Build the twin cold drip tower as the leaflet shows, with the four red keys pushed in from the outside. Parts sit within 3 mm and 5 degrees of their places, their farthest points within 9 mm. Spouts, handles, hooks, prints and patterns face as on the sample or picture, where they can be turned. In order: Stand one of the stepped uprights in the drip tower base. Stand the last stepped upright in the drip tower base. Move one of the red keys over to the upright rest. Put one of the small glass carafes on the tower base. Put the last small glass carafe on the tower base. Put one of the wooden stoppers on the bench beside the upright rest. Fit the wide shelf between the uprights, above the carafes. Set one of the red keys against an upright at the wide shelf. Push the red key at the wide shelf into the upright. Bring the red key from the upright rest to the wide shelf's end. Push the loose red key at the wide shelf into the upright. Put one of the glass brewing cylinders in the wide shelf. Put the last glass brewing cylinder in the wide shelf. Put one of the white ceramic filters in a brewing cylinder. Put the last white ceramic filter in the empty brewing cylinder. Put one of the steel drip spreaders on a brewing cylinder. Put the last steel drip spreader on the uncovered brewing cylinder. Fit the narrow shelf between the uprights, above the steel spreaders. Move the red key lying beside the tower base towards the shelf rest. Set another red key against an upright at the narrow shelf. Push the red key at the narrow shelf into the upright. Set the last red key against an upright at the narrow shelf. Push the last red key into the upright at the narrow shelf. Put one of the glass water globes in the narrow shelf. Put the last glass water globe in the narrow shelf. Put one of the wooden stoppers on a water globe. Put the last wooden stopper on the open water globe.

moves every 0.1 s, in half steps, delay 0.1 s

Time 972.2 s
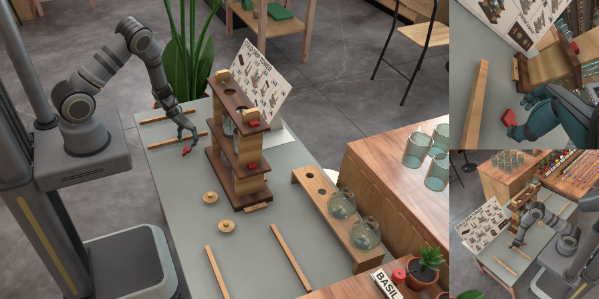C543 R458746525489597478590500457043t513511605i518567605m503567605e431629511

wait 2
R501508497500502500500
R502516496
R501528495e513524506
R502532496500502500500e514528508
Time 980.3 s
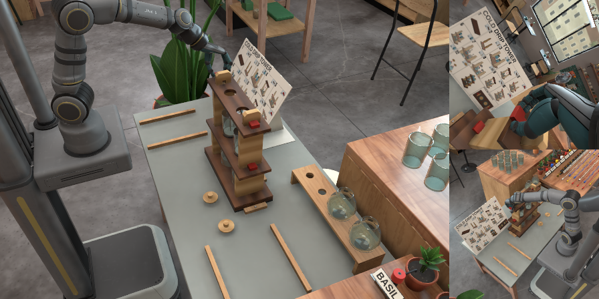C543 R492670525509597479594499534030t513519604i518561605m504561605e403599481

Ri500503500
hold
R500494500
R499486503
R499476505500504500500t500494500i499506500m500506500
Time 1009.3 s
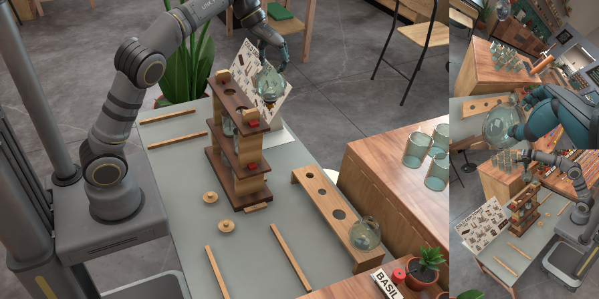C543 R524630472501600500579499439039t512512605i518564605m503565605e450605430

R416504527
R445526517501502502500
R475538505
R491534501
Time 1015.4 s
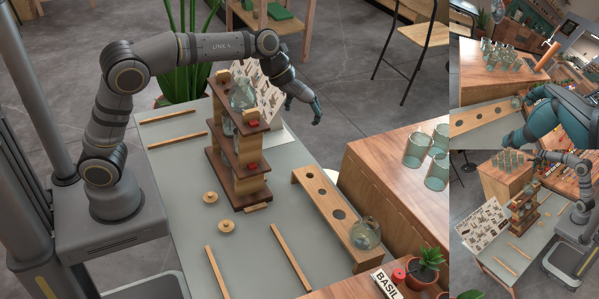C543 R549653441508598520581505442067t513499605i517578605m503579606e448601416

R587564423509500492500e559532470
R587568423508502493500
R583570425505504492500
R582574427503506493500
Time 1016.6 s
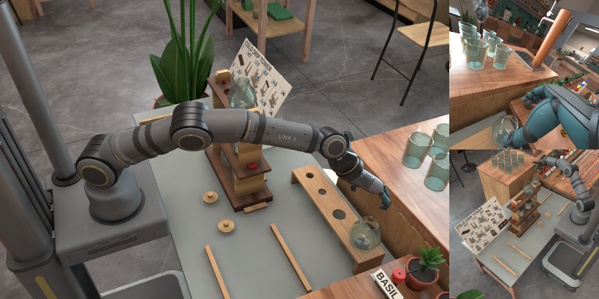C543 R590694405520595526577501437067t513499605i517579605m503579606e481631405

R520578486
R509556495501500497500
R502534499
hold
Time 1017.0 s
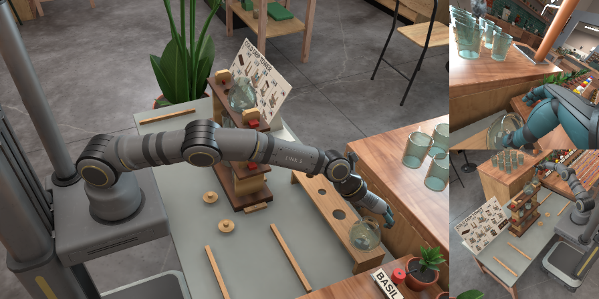C543 R593707402522594526577500436067t513499605i517579605m503579606e485642404

hold
hold
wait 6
R498508501
R498518501
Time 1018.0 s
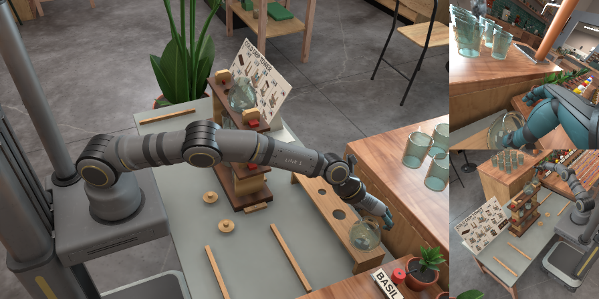C543 R593708403522594526577500436067t513499605i517579605m503579606e486643404

R498530501
R500536500
R501534502
R501528502
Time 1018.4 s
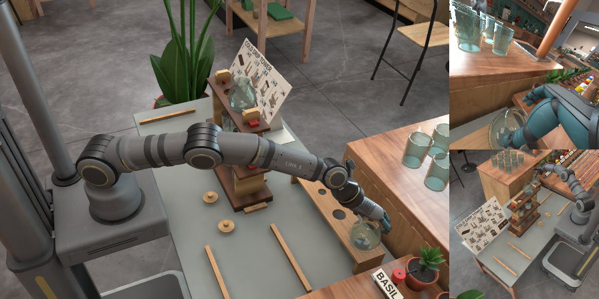C543 R593714403522594526577500436067t513499605i517579605m503579606e486646405

R500516500
hold
hold
R500500500t500502500i500497500m500498500
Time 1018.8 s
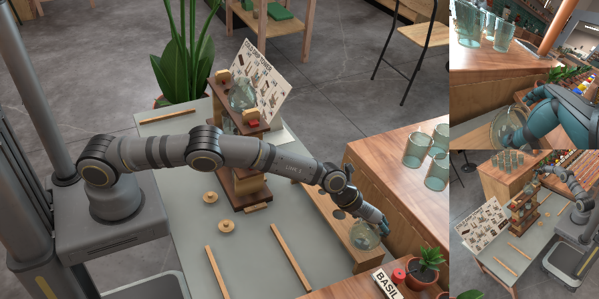C543 R593716403522594526577500436067t513499605i517579605m503579606e487647405

Rt500508500i500492500m500492500
Rt500511500i500488500m500489500
Rt500511500i500488500m500488500
Rt500511500i500489500m500488500
Rt500509500i501500500m500494500
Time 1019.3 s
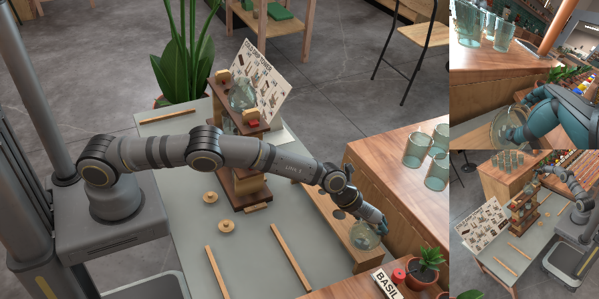C543 R593716403522594526577500436047t513509605i517568605m503569606e487647405

Rt500500499i500499500m500499500
Rt500512498i500491498m501496498
Rt501524495i499482496m501491497
Rt503534491i499477494m501488496
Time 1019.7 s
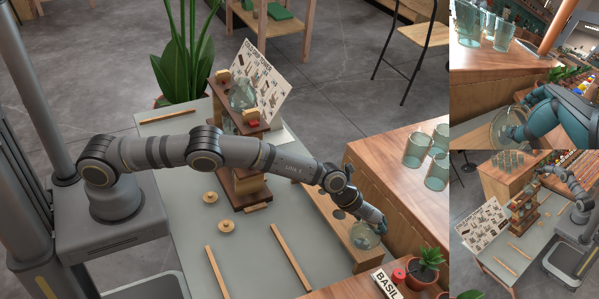C543 R593716403522594526577500436042t513511604i518566605m503566606e487647405

Rt503533491i499479495
Rt503534490i499477494m500487496
hold
R500488500
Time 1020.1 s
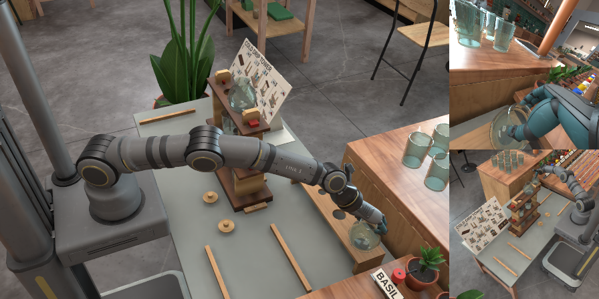C543 R593716403522594526577500436039t513512605i517564605m503565605e487647405

R498478501
R500462500
R499454498
R499446498
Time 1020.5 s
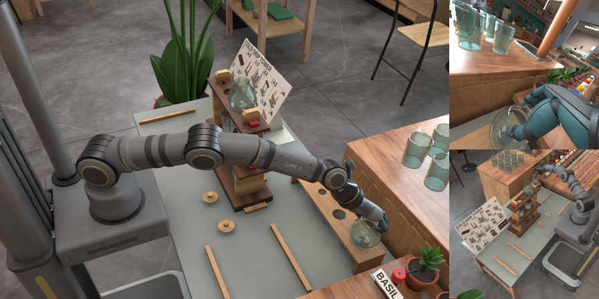C543 R593712403522594526577500436039t513512605i517564605m503565605e486646405

R498444501
R499434505e491472493
R497426514
R491412531
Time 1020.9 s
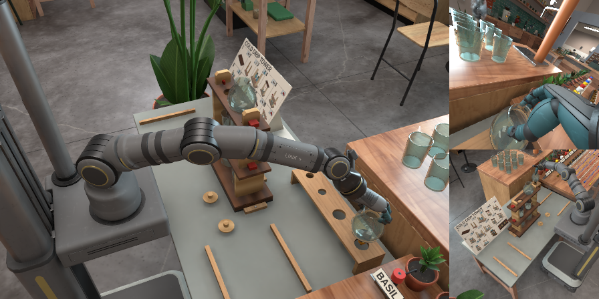C543 R593701404522594526577500436039t513512605i517564605m503565605e484640404

R482402552
R474396574
R469396584
R461402591
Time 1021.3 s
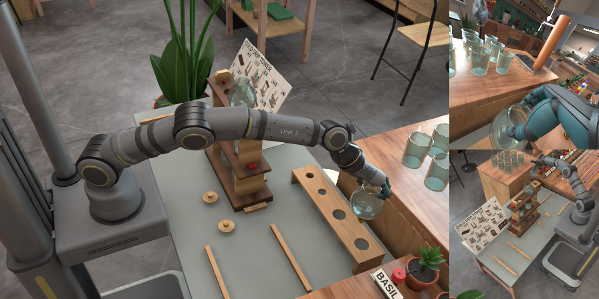C543 R590687412522594526577500436039t513512605i517564605m503564605e481632407

R458406593
R453410593
R449412594
R444416594
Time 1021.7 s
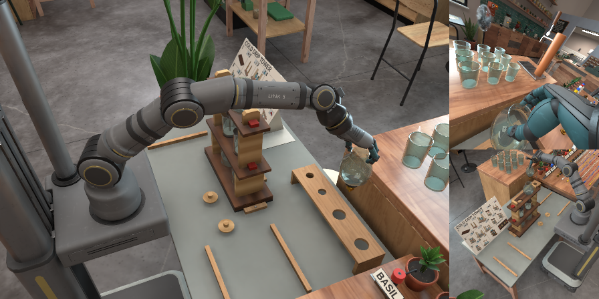C543 R582669430522594526577500436039t513512605i517564605m503564605e473620415

R442418593
R439420593e462466525
R436422592
R432424592
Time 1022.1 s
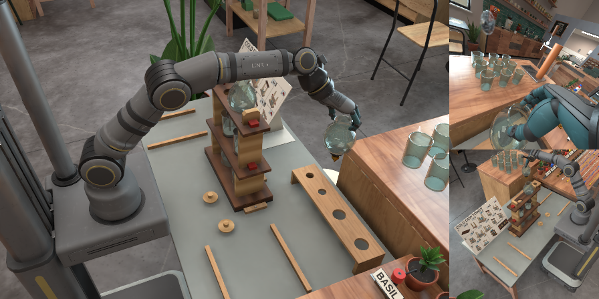C543 R572656446522594526577500436039t513512605i517564605m503564605e466613420

R428426590
R423428590
R421430587
R418434584
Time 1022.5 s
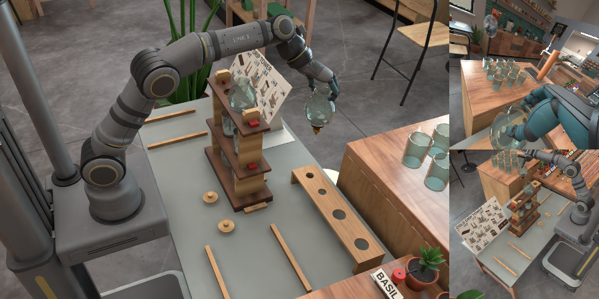C543 R559643462522594526577500436039t513512605i517564605m503564605e459609425

R415436584
R409440582
R406442580
R402446577
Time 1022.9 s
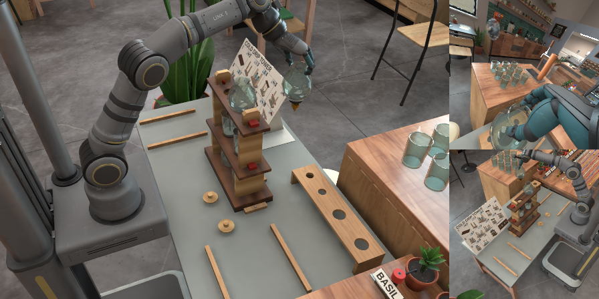C543 R544633477522594526577500436039t513512605i517564605m503564605e453606429

R398450575
R393454571
R389462568
R385472564
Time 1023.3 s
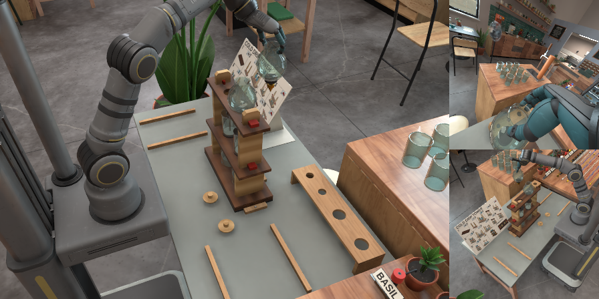C543 R528626488522594526577500436039t513512605i517564605m503564605e449605432

R384482560
R386502552
R395522542
R423544527
